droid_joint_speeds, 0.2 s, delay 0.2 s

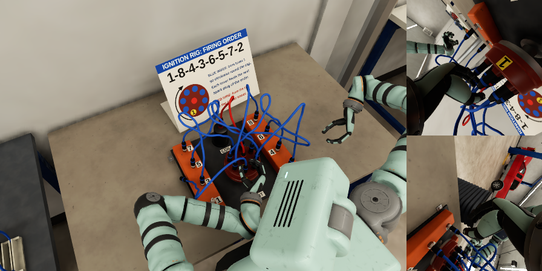R joints 85 92 -113 77 -64 123 -76, 363 -423 159, 21 81 -54, -98 14 -16, 23, tips 13 22 105, 20 57 105, 5 57 105. L joints 76 18 -100 121 2 -107 50, 388 -104 163, 100 1 -4, -1 100 -5, 25, tips 13 -21 104, 20 -59 105, 5 -58 105. Torso joints 260. Base. Camera 3 212 1052, 52 -22 -83, -43 -90 -3

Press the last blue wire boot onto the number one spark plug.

[0.00, 0.00, 0.00, 0.00, 0.00, 0.00, 0.00, 0.72, 0.000, 0.000, 0.000, 0.000, 0.000, 0.000, 0.000, 0.000, 0.000, -0.11, -0.06, 0.02, 0.10, 0.01, -0.16, -0.07, 0.72, 0.000, 0.000, 0.000, 0.000, 0.000, 0.000, 0.000, 0.000, 0.000, 0.000, 0.000, 0.000, 0.00]
